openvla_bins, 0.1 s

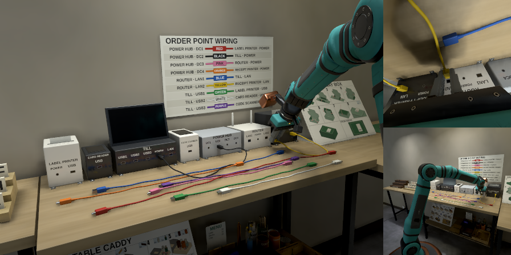R 335 46 1180, -21 72 66, -90 13 -42, 14. Camera 330, -5 -98 -19

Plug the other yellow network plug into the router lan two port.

127 127 132 126 128 127 0
